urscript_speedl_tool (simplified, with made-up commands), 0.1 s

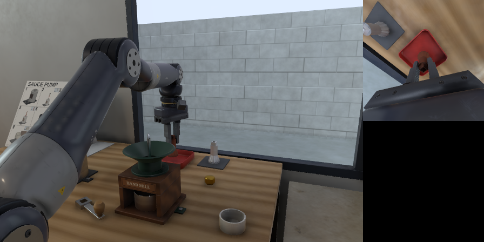R -37 280 877, 0 100 0, -75 0 -67, 23. Camera 1157, -1 23 97, 100 2 0

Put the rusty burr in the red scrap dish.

speedl(in_tool([-0.001, 0.000, 0.056, 0.00, 0.00, 0.00]), a=5)
rq_move(228)
